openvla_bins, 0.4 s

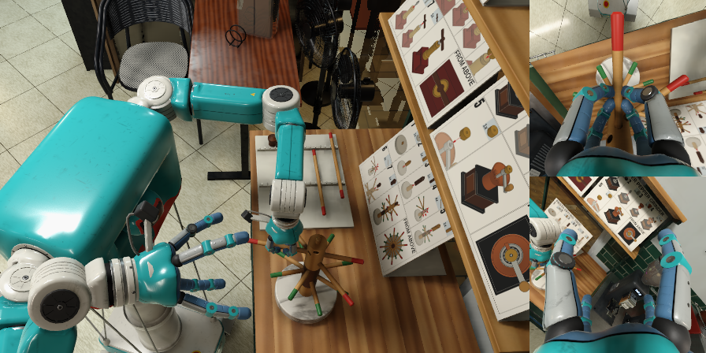R -51 121 618, 91 -9 39, 30 80 -51, 126, tips 0 -73 123, 72 0 123, 0 72 123, -72 0 123. L 44 170 1083, -2 60 80, -54 -67 50, 13, tips 0 14 123, 13 0 123, 0 -13 122, -14 0 122. Base. Camera 2054, 2 -61 -79

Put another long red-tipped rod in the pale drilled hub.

128 128 128 128 128 128 255 128 128 128 128 128 128 128 128 128 128 128 128 148 132 126 129 127 128 0 128 128 128 128 128 128 128 128 128 128 128 128 128 128 128
